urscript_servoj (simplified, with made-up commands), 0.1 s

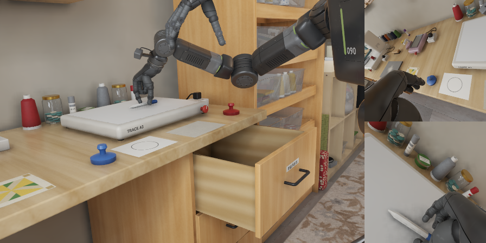R joints 57 40 -24 81 19 -92 51, 632 -431 296, 0 0 -100, 71 -70 0, 19, tips 15 23 124, 16 70 125, 6 44 75, -10 40 66, -22 39 60. L joints 119 9 -83 100 74 -97 90, 478 -53 487, 0 0 -100, -100 0 0, 96, tips 15 12 123, 21 -106 124, 4 -106 125, -13 -107 122, -28 -104 102. Torso joints 188. Camera 569 703 484, -6 -97 -24, -100 7 -6
right: servoj([0.9992, 0.6978, -0.4207, 1.4173, 0.3402, -1.6126, 0.8896])
right: rq_move(205)
right: set_thumb([0.015, 0.023, 0.124])
right: set_index([0.016, 0.070, 0.125])
right: set_middle([0.006, 0.044, 0.075])
right: set_ring([-0.010, 0.040, 0.066])
right: set_little([-0.022, 0.039, 0.060])
left: servoj([2.0812, 0.1485, -1.4543, 1.7535, 1.2843, -1.6971, 1.5661])
left: rq_move(0)
left: set_thumb([0.015, 0.012, 0.123])
left: set_index([0.021, -0.106, 0.124])
left: set_middle([0.004, -0.106, 0.125])
left: set_ring([-0.013, -0.107, 0.122])
left: set_little([-0.028, -0.104, 0.102])
set_torso([0.188])

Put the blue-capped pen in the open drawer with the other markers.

right: servoj([0.9879, 0.6872, -0.4263, 1.4023, 0.3288, -1.5882, 0.8980])
right: set_little([-0.021, 0.039, 0.060])
left: servoj([2.0809, 0.1472, -1.4548, 1.7513, 1.2841, -1.6966, 1.5651])
